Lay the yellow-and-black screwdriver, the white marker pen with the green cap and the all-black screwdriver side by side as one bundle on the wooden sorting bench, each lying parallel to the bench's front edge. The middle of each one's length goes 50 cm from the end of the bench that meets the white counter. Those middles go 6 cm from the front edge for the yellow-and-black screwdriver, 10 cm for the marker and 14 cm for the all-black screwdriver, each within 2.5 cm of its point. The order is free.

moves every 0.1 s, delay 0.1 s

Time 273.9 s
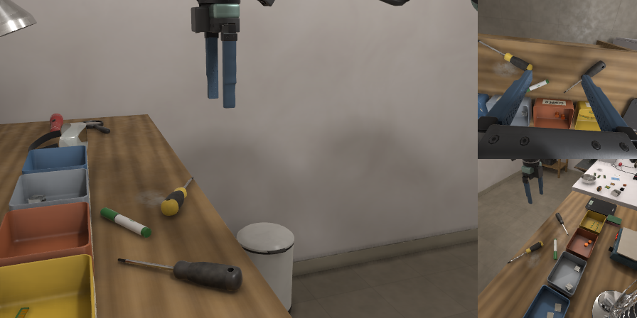C518 R489531431500600500533500405080e527481367

hold
R500500499500498500500
R500500497500496500500
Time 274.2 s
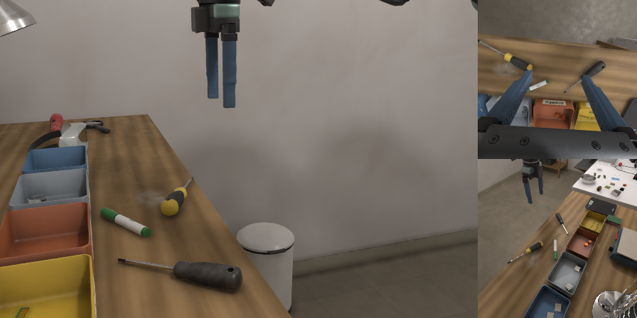C518 R489531431500600500534500406080e527481367

R499504493500488500500
R499509488500479500500
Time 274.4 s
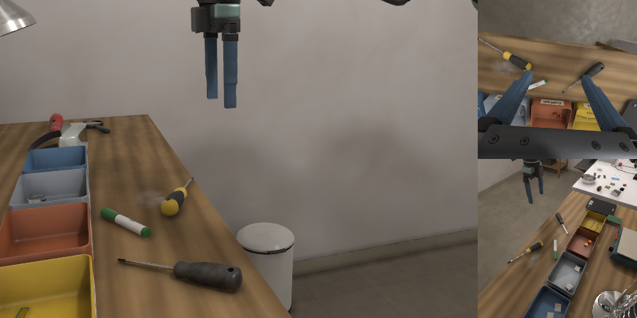C518 R489531430500600500538500407080e527481367

R499515484500472500500
R498520481500467500500
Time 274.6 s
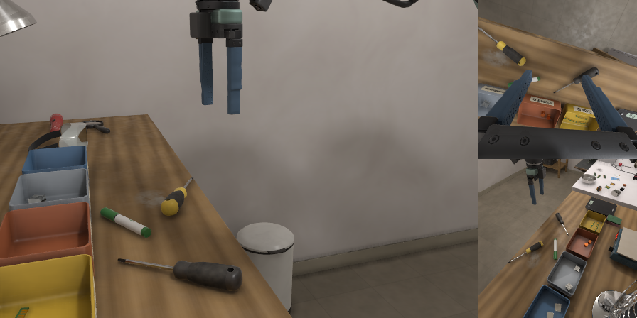C518 R489535426500600500560500420080e529482363

R498523480500465500500
R499524480500465500500
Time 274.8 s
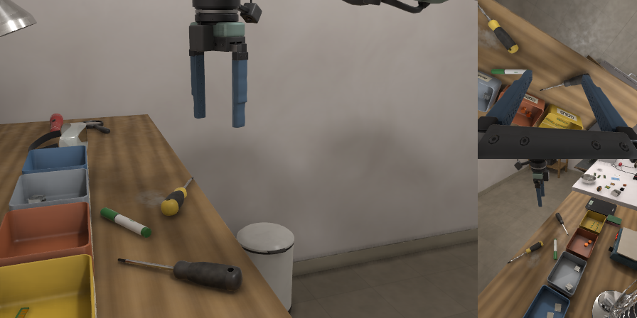C518 R488540421500600500579500439080e530484360

R499524480500465500500
R498523481500465500474
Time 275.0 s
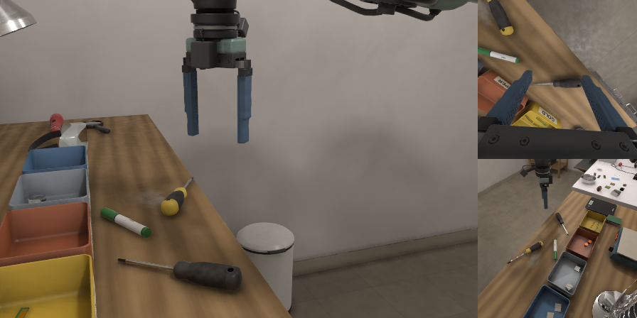C518 R488545417500600500592500462080e532487356

R498523481500465500500
R498524480500465500500
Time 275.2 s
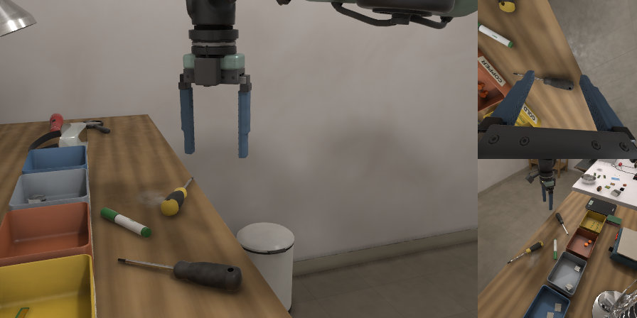C518 R488550413500600500599500488059e534489353

R499524480500464500500
R499523480500464500500e508514488
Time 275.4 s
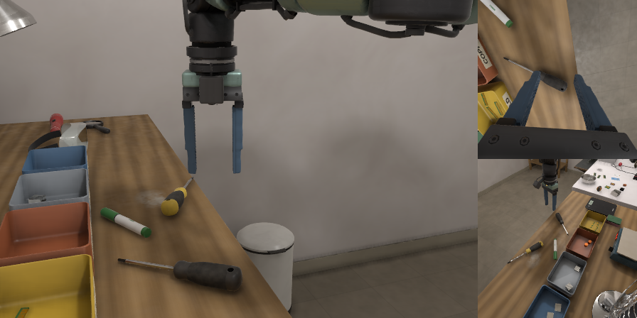C518 R487556408500600500599500516054e536491351

R498523480500465500500
R498523480500465500500
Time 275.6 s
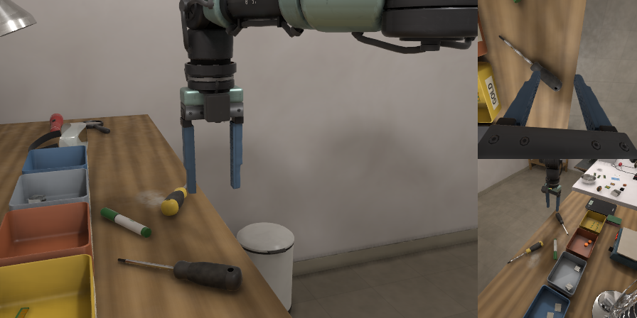C518 R487561404500600500591499542054e538494348

R499524480499465500500
R498524481500465501500
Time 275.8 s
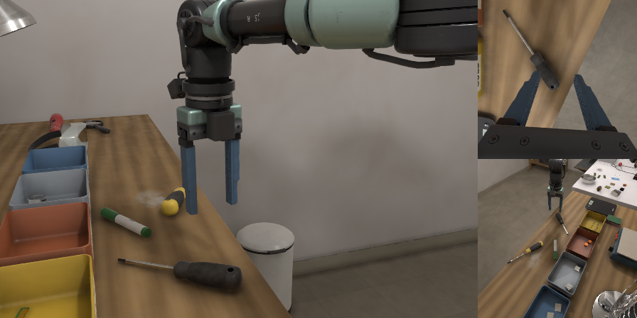C518 R487566399500600500576500564054e540497346

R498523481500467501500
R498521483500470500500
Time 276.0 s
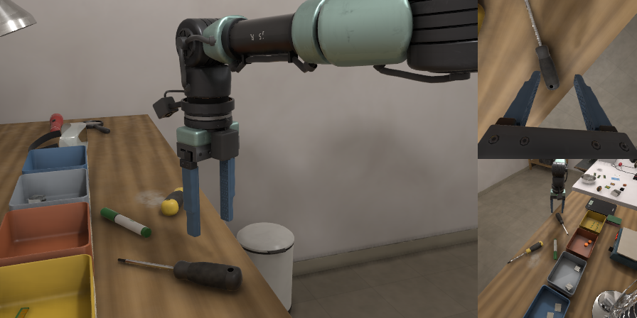C518 R486572395500600500557500582054e542500344

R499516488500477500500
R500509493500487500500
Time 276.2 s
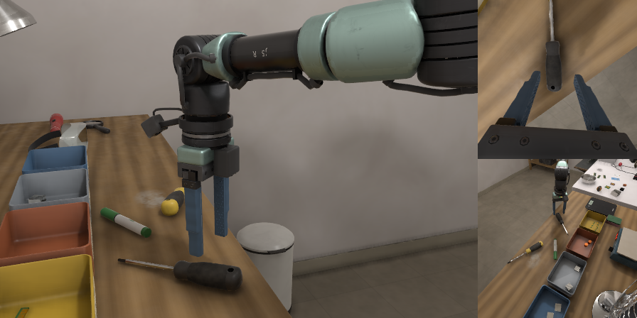C518 R486576392500600500541500591054e543502343

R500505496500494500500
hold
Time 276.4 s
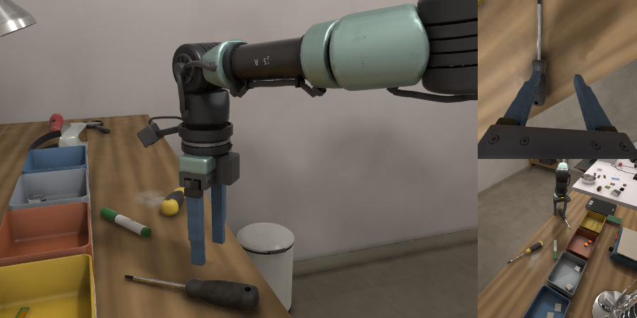C518 R486577391500600500536500593054e543502343

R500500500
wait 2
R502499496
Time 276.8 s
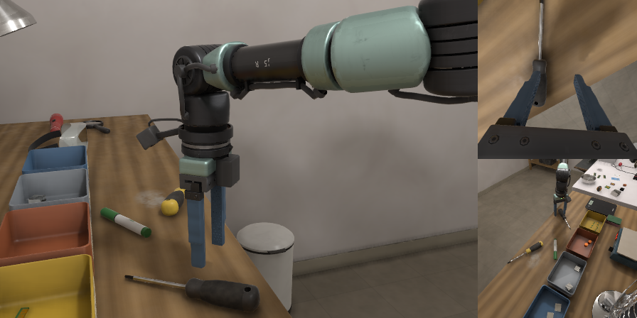C518 R486577391500600500536500593054e543502343

R505500490
R510501481
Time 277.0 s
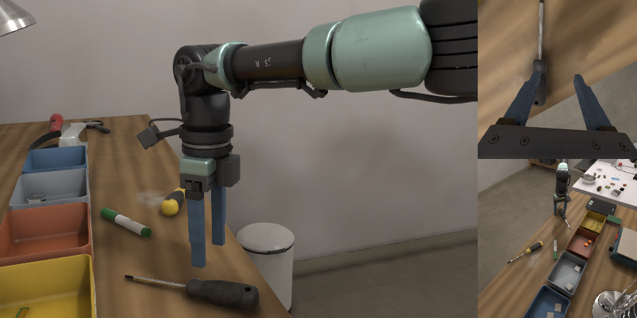C518 R487577390500600500536500593054e545502342

R514501473
R512509476
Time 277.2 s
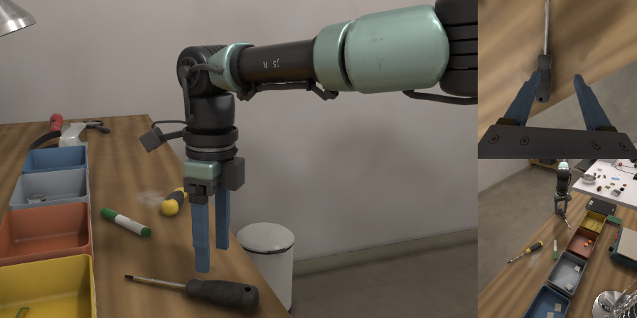C518 R488577387500600500536500593054e547502340

R506522488
R502526497
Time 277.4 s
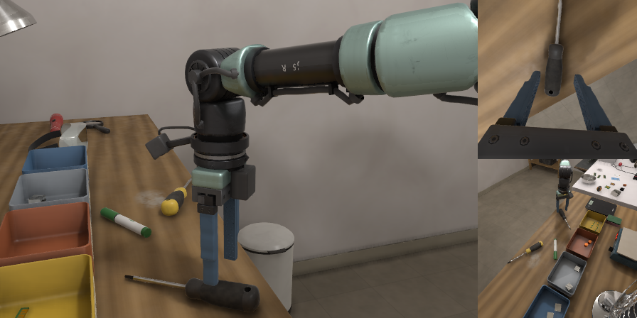C518 R491578381500600500536500593054e551502336

R500520499499500500460
R500512500499500500460
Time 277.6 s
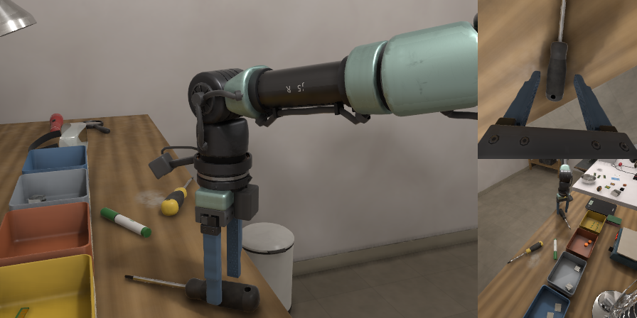C518 R492586380500600500536500593054e552506337

R500505500500500500460
R500501500500500500463
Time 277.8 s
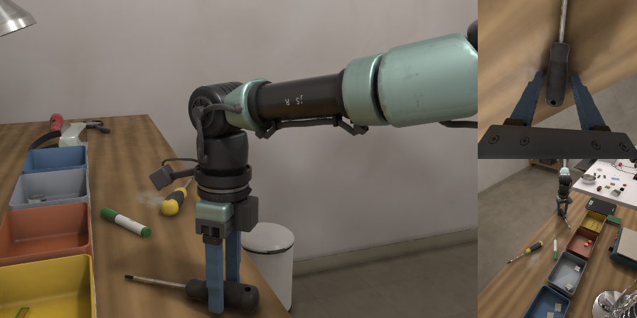C518 R492588380500600500536500593033e551507337

hold
hold
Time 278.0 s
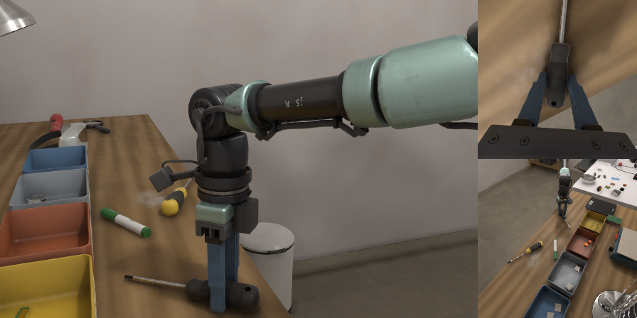C518 R492588380500600500536500593033e551507337

R500494500e501500499
R500485501e502498498
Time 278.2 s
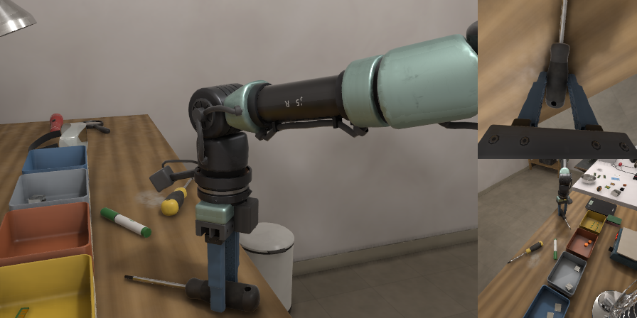C518 R492587380500600500536500593033e551507337

R498473502500502500500e498488499
R494465504500507500500
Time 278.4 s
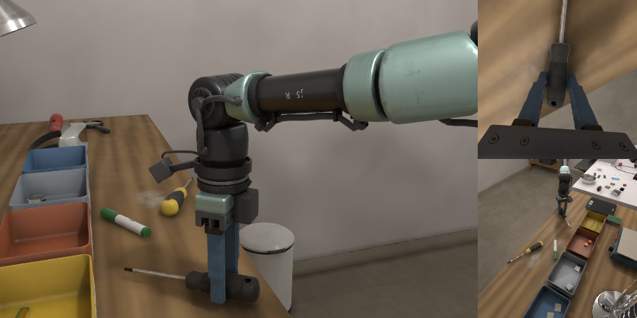C518 R491581380500600500537500593033e551504337

R487474510500517500500
R479488517500526500500
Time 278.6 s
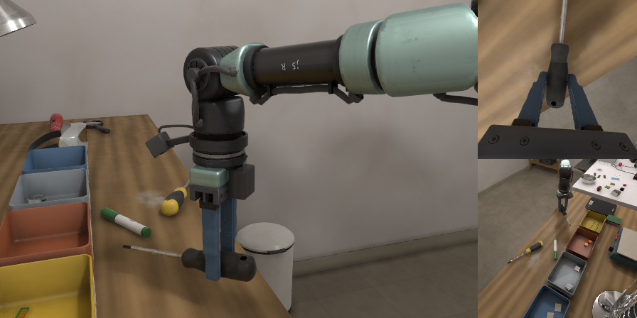C518 R490575381500600500544500590033e551502337

R473496520500532500500
R470500522500535500500
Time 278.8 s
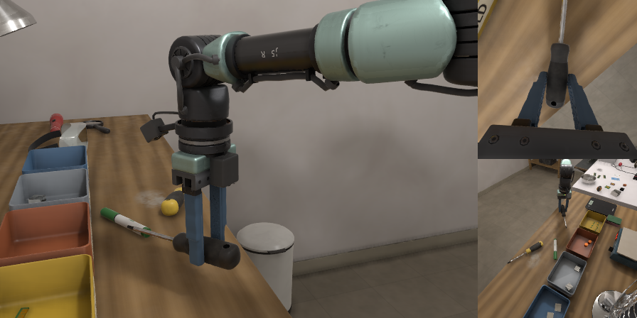C518 R483574387500600500568500573033e543500343

R472504522501535500500
R476508519501531501500
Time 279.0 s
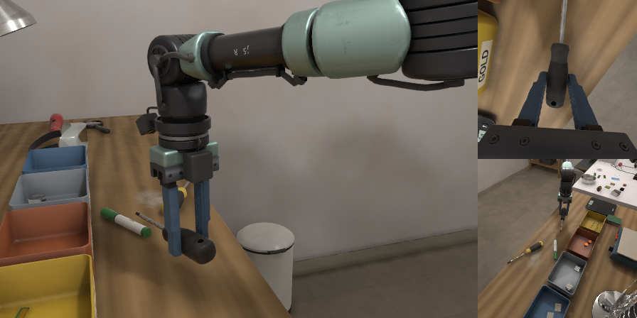C518 R477575392501600500585499553033e537500349

R483511512500521501500
R491511506500512501500
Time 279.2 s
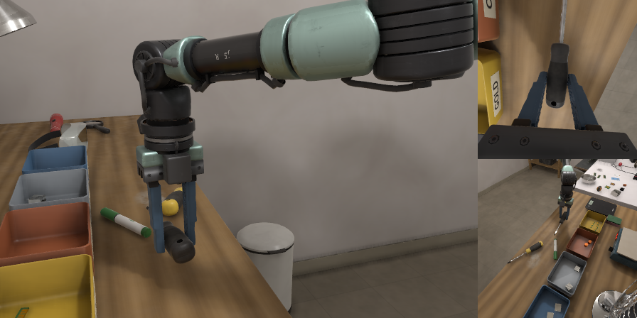C518 R473576394501600500592499539033e535501352

R497507503
R499502501500501500500
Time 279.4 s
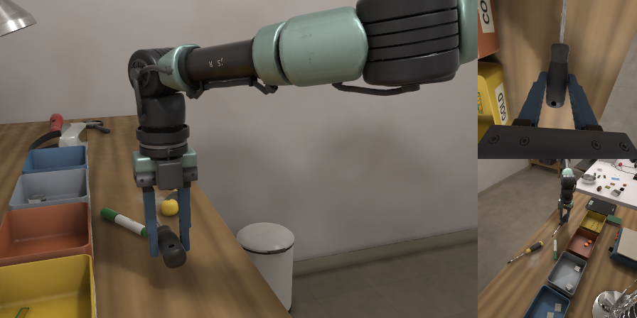C518 R472579395500600500594500533033e534502354

R500500500
hold
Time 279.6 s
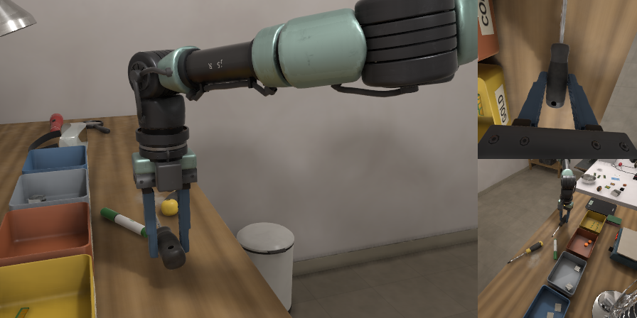C518 R472579395500600500595500533033e533502355

R500501499
R500507499
R501513500
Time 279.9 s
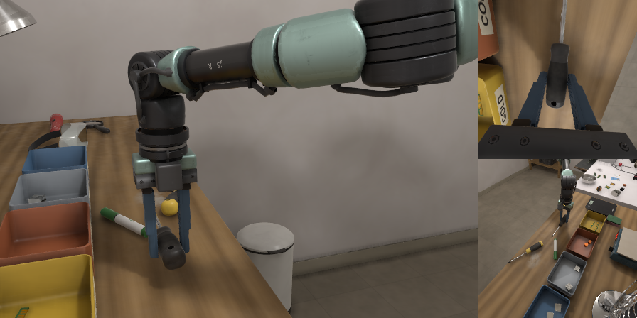C518 R471579395500600500595500533033e533503355

R500516500
R500516500
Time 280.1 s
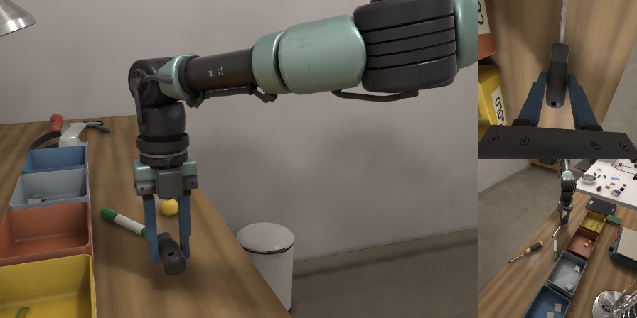C518 R472583395500600500594500533033e533505355

R500512500
R500506500
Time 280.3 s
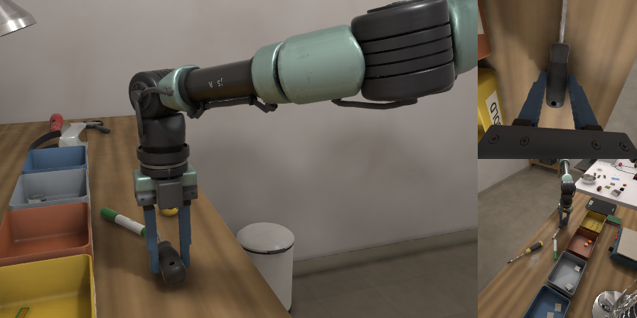C518 R472586395500600500595500533033e533506356

R500503500
hold
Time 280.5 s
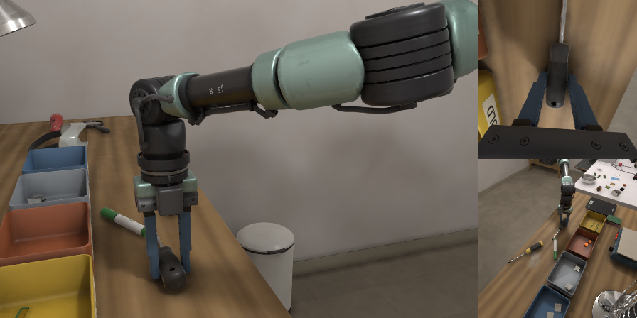C518 R472587395500600500595500533033e533507356

hold
R500500500500500500513
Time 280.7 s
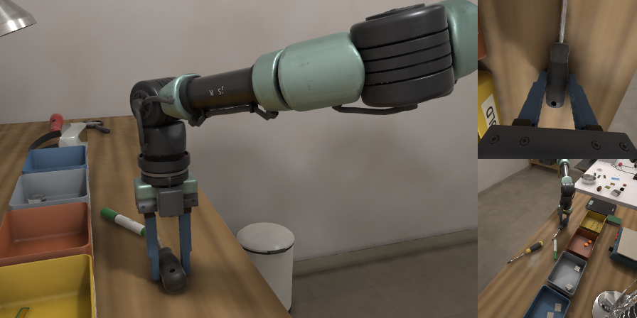C518 R472588395500600500595500533033e533507356

hold
hold
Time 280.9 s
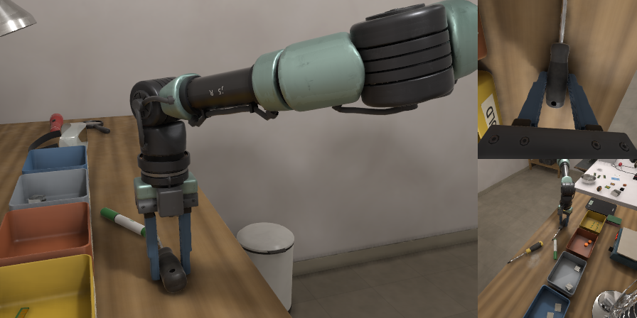C518 R472588395500600500595500533041e533507356

hold
hold
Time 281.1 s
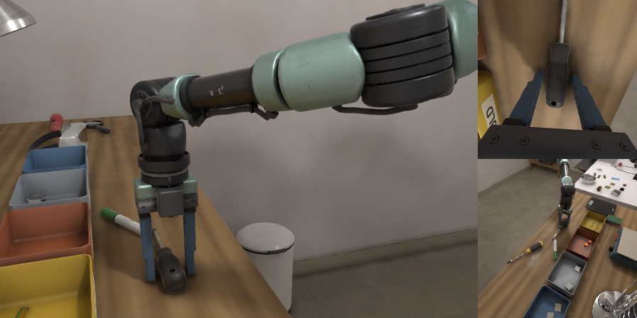C518 R472588395500600500595500533046e533507356

hold
R500494500
R500486501
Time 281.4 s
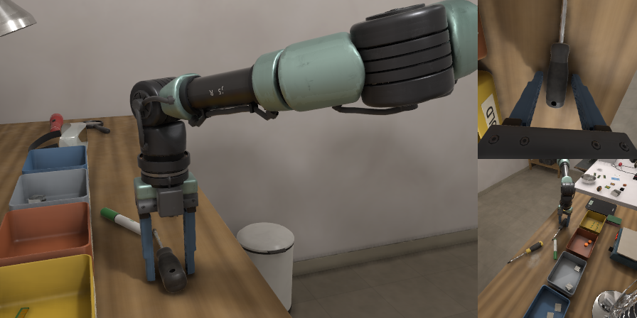C518 R472587395500600500595500533046e533506356

R500474503
R499466508500502500508
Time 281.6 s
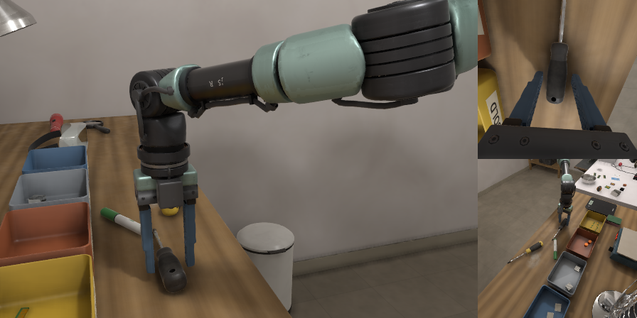C518 R472581396500600500595500533046e533503355

R497472522500505501500
R495484537499507501500
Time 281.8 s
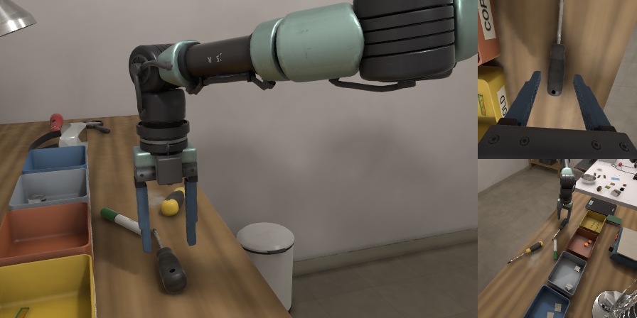C518 R471574400499600500596501529054e532500356

R494493549499510501500
R493498556500511502500
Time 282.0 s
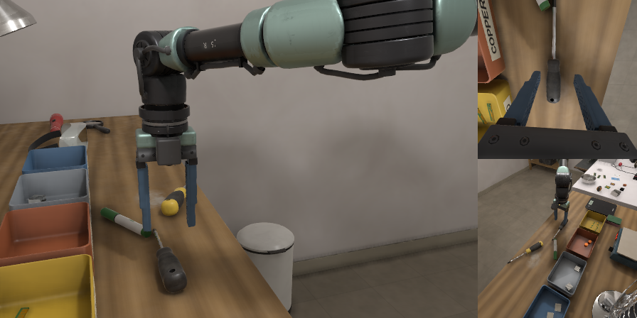C518 R470573411499600499598502522054e528499363

R493500558500512502500
R493501558500512502500
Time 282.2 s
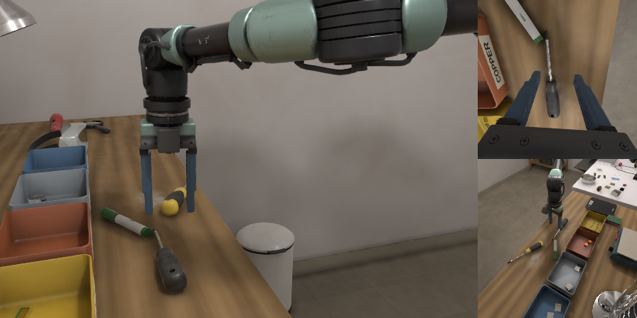C518 R468573424497600499599503513054e524499373

R493501558500511502500
R493500557500511502500
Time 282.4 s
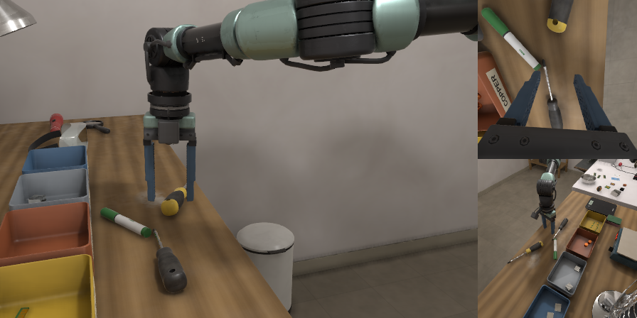C518 R466573437496600499600504504054e521499384

R494501553500511502500
R495504546501510502500
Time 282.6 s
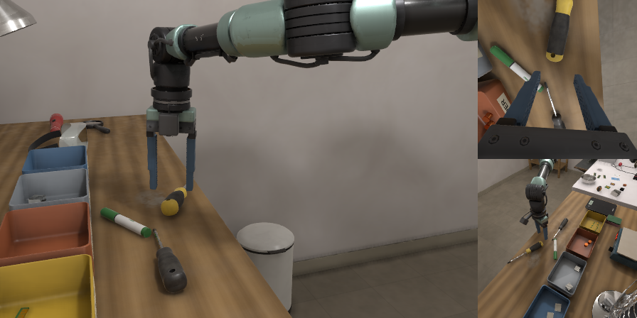C518 R465573449495600500600505496054e520500395

R496508531501506502500
R497509516500503501500
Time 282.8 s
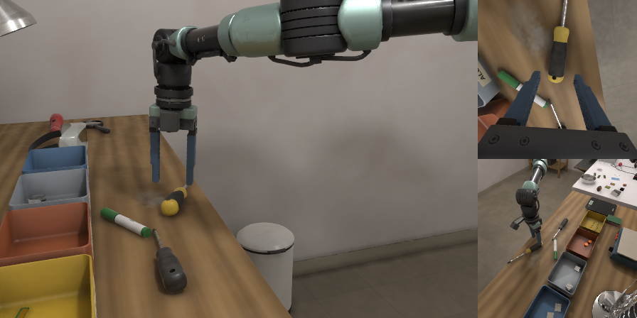C518 R464575456494600501599506490054e520501403

R498506505
R500502501
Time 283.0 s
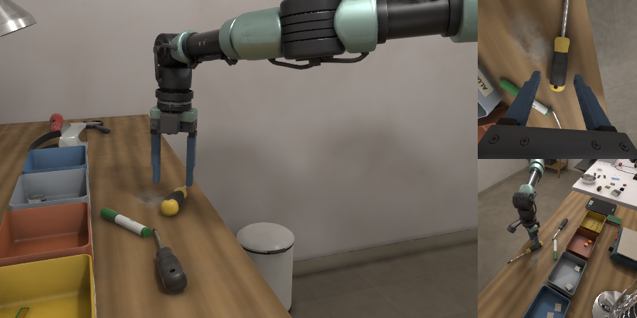C518 R464576458494600500599506489054e521502405

hold
hold
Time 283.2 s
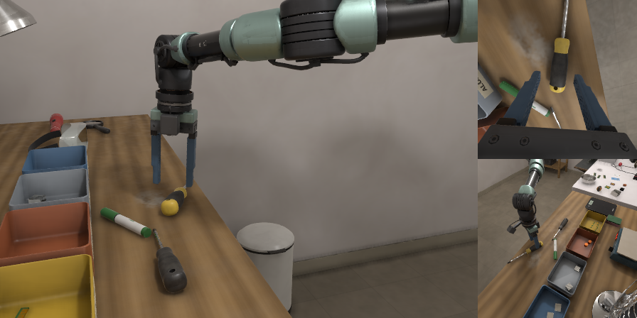C518 R464576458493600500599507489054e521502405

R500510500
R500519500
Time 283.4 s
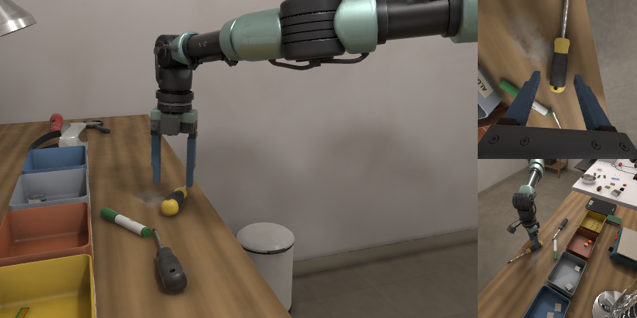C518 R464578458493600501599507489054e521503405

R500522500
R499521500
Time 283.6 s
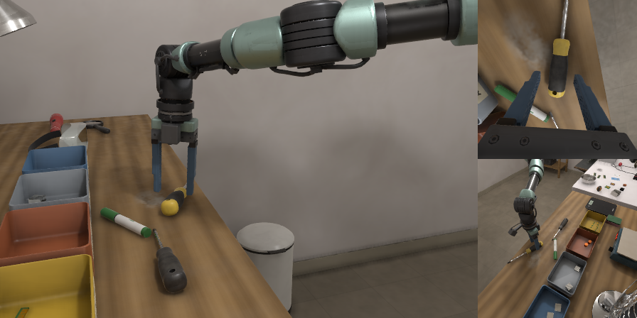C518 R464583458493600500599507489054e521505406

R500515500
R500508501500501500460
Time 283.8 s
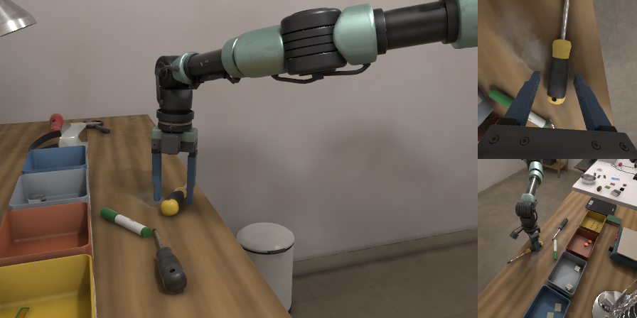C518 R464586458493600500599507489054e522507407

R500504500500500500460
R500502500500500500460
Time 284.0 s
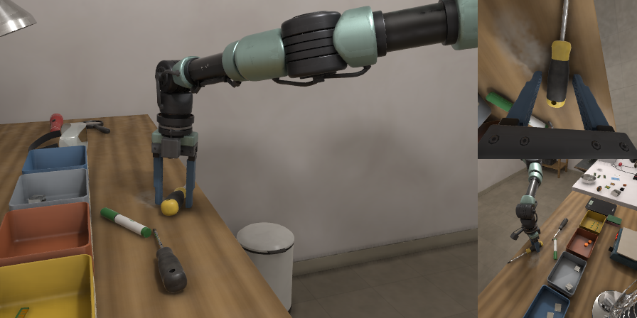C518 R464588458494600500599506489035e522508408

R500500500500500501465
hold
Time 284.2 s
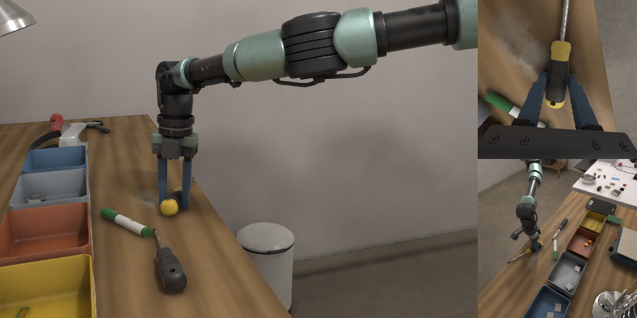C518 R464588458493600500599507489033e522508407

hold
hold
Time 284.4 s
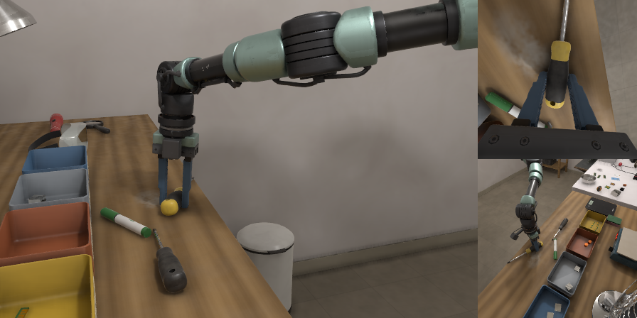C518 R464588458493600500599507489033e522508407

hold
R500494500
R500487499
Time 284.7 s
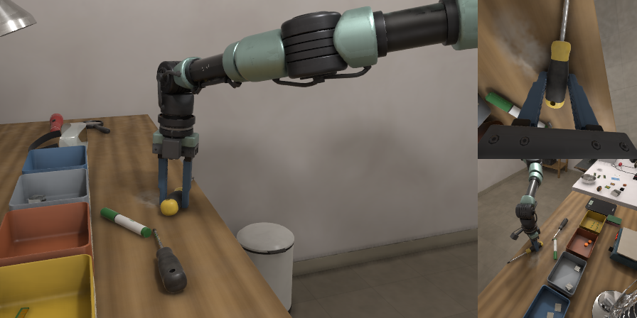C518 R464587458493600500599507489033e522507407

R501475497
R504467493500498499500
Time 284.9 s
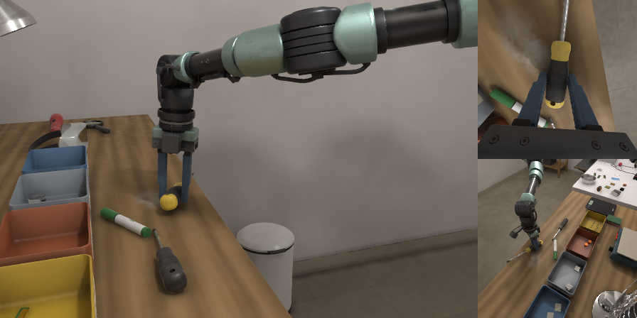C518 R464582458492600500599508489033e521504405

R509472480501495499500
R515485466501492500500e499494451
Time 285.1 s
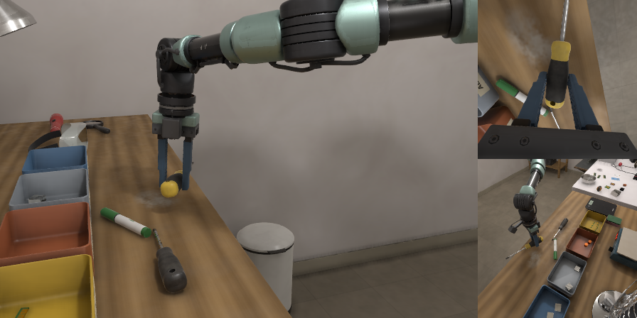C518 R466575454493600500599507493033e520501398

R520494455500490500500
R522498449500489499500
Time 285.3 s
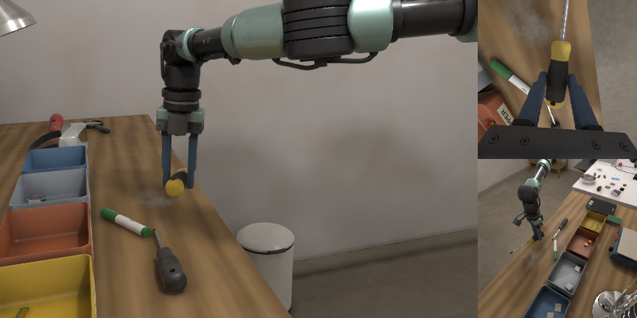C518 R470573444492600500600508500033e521500385

R524500446500489499500
R525501447500488499500
